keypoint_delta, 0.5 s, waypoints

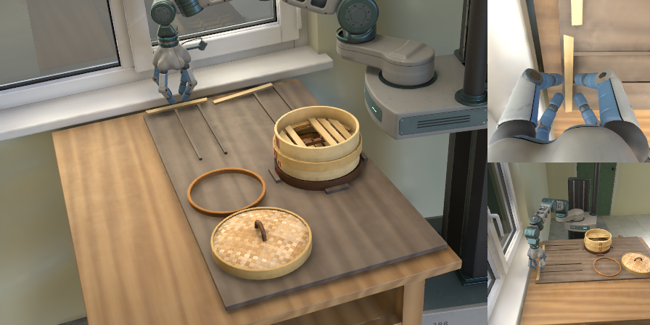R -279 978 1919, 0 100 -1, -46 0 -89, 36, tips 0 -28 158, 28 0 157, 0 28 157, -28 0 158. Base. Camera 1045, -4 54 84, 100 8 0

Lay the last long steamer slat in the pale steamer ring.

R496527498498499497502499505t500500499i500500499m500499500r499500500 B500500500
